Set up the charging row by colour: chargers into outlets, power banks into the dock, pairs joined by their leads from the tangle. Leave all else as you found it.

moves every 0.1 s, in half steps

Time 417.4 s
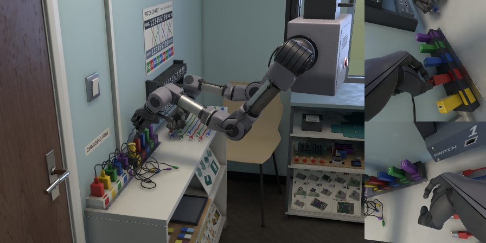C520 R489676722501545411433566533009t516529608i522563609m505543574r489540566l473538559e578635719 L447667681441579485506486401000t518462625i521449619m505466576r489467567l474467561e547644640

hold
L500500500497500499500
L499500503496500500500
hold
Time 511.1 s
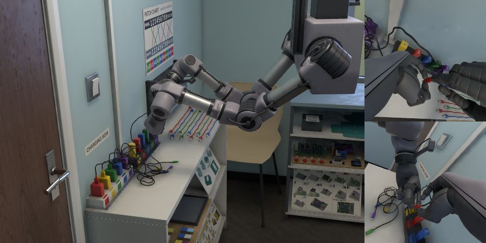C520 R471642680478594475432467434010t515529624i522564626m505543574r489540566l473538559e567640696 L473652678533535588574433498000t515465608i522444609m505455562r488458556l472460551e557631629

R496530493
R497522495
R498510497
Lt501497499i499506496
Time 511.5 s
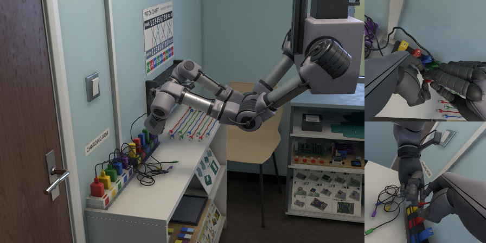C520 R471646679478594475432467434010t515529624i522564626m505543574r489540566l473538559e568641695 L473652679533535588574433498000t515465608i522444609m505455562r488458556l472460551e557631629

hold
hold
Ri500499500
Rt500503501i500496500
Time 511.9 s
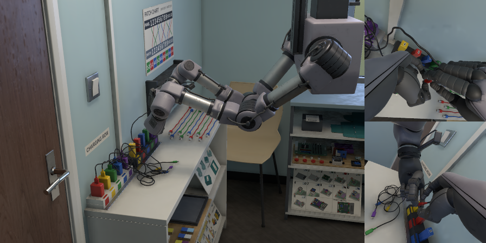C520 R471646679478594475432467434010t515529624i522564626m505543574r489540566l473538559e568641695 L473652679533535588574433498000t514466608i522445608m505455562r488458556l472460551e557631629

Rt500504501i500495500 Lt502495499i500504498
Rt500504500i500494500
Rt500506500i500494500
Rt499505500i499494500
